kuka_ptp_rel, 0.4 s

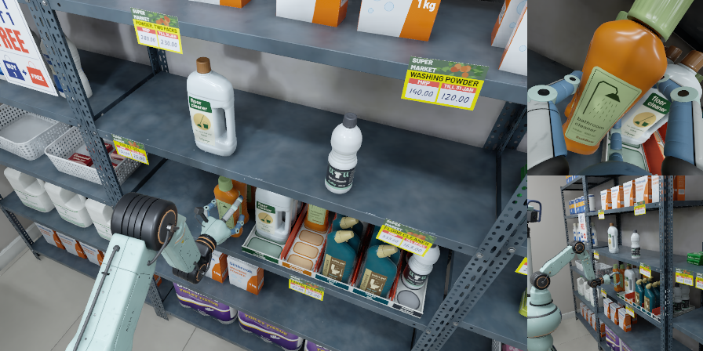R joints -7 47 116 8 -78 89, 664 55 157, 100 -1 1, -1 -100 -1, 93, tips 0 -56 148, 44 29 147, -46 29 147. Torso joints 313. Base. Camera -40 -375 1071, 66 30 -69, 41 -91 0

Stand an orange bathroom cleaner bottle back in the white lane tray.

PTP_REL {A1 8.27, A2 -3.85, A3 2.40, A4 -9.31, A5 1.59, A6 2.41}
GRIP(77.8)
